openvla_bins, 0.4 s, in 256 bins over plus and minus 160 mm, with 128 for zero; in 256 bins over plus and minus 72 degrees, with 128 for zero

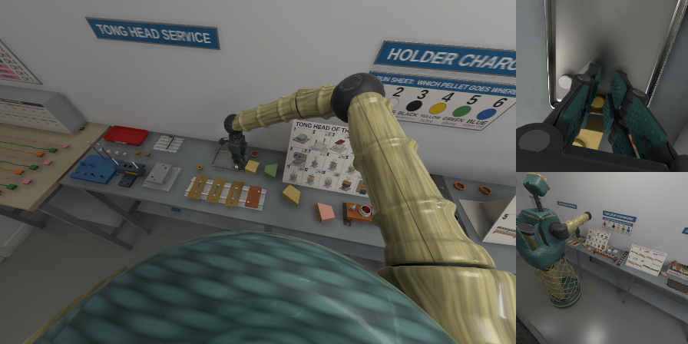R -99 -65 987, 1 59 81, 37 -75 55, 15. Base. Camera 1635, 0 -59 -81

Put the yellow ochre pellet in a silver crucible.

132 115 107 128 128 128 28 128 128 128
